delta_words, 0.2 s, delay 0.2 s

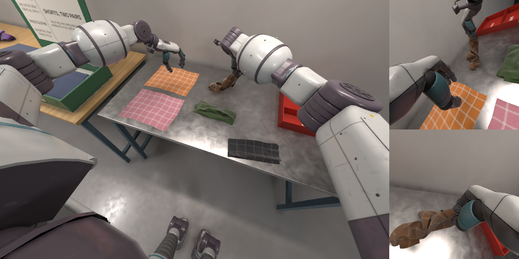R 250 511 724, 4 100 3, 80 -5 60, 0, tips 22 53 151, 29 71 155, 6 68 153. L -111 489 753, 12 99 7, -85 14 -51, 49, tips 21 -23 153, 30 -93 155, 6 -93 155. Base. Head 24 57. Camera 671, 0 84 54, 100 0 0

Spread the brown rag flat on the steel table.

R right 14 up 60 near 11 tipaway 1 ccw 6 tipright 1t504525489i500478491m500492496 L right 0 open 1t500500500i500500500m500500500 E500500
